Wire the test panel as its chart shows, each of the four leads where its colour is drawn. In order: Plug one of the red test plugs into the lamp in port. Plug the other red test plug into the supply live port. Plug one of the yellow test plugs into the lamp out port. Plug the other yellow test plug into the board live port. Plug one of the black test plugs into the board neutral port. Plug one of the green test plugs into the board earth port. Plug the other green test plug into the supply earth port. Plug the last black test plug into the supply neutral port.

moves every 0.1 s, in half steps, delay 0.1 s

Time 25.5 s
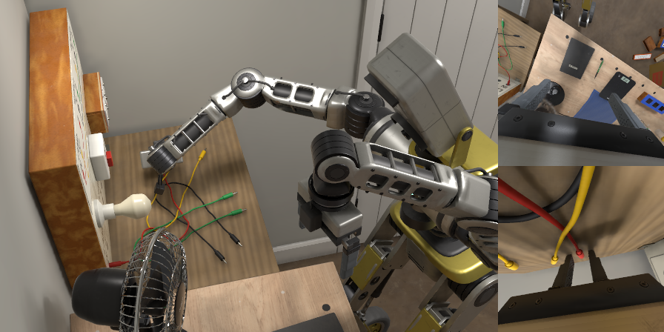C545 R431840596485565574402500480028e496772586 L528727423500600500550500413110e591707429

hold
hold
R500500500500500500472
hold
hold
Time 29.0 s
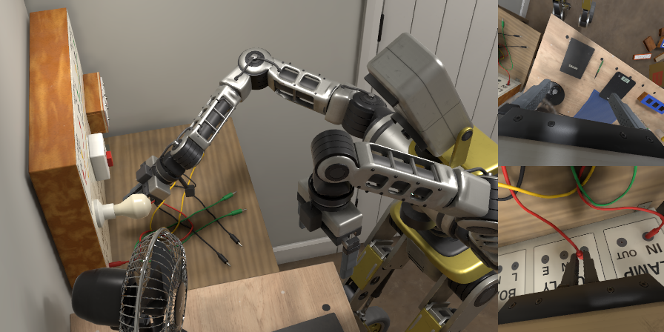C545 R417817528426566485520500402010e500762592 L528727423500600500550500413110e591707429

hold
hold
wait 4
R492514496
R484526495
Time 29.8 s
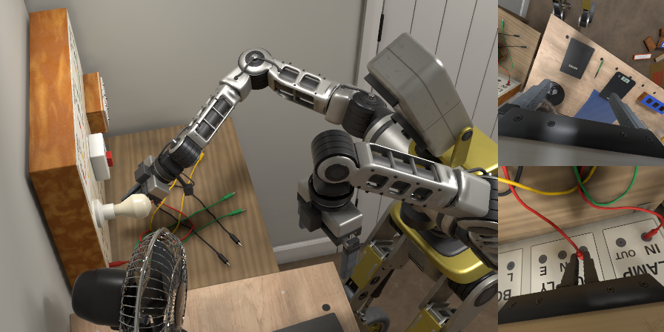C545 R416817528426566483522500402010e500762592 L528727423500600500550500413110e591707429

R478530494e487502477
R476524495
R478512494
R481504495
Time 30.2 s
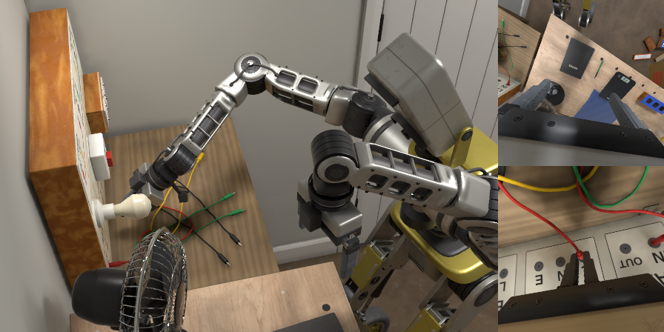C545 R412822527426566483522500402010e498763588 L528727423500600500550500413110e591707429

R479500496
R479500496
R476500495
R474500495
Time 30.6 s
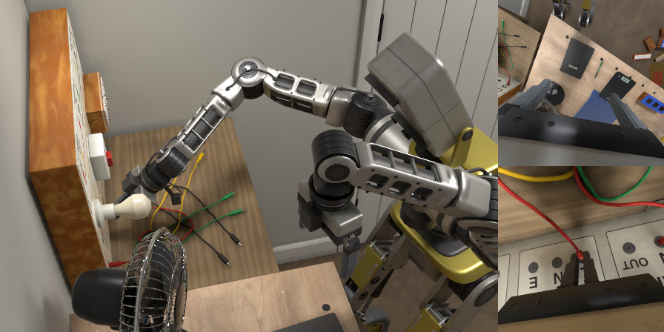C545 R408823526427566483522500402010e496763584 L528727423500600500550500413110e591707429

R472500496
R472500496
hold
R476500498
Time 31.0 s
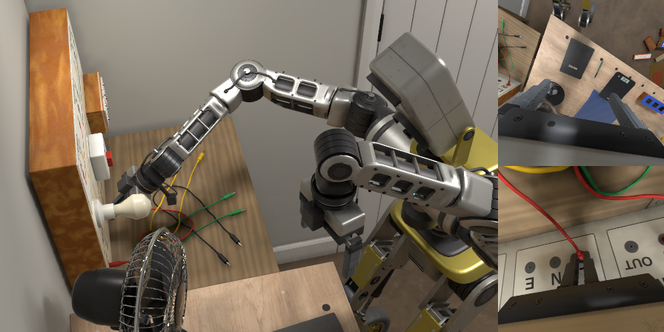C545 R406823526428567484522500402010e495763581 L529727424500600500550500413110e591707429

R487500500
R497500502
R498498501
hold
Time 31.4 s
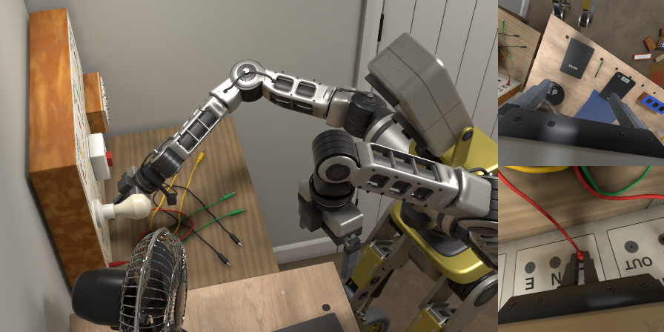C545 R406823526427567484522500402010e495764582 L528727423500600500550500413110e591707429

hold
hold
R497498500500500503518
hold
R498500501500500500500
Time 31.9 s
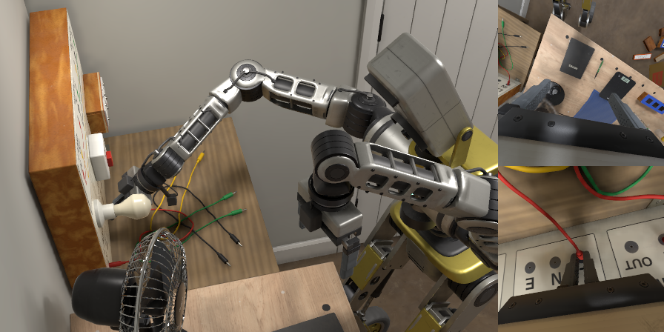C545 R406823526427566483522500402022e495764583 L528727423500600500550500413110e591707429

hold
hold
hold
R507496502
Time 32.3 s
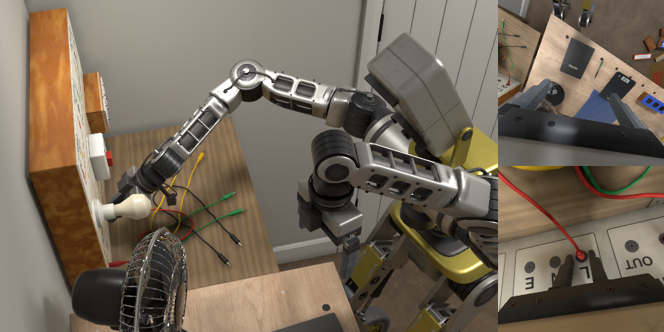C545 R406823526427566483522500402028e495764582 L528727423500600500550500413110e591707429

R514490505
R522482506500504500500
R527480509500512500500e509484516
R527482515500522500500
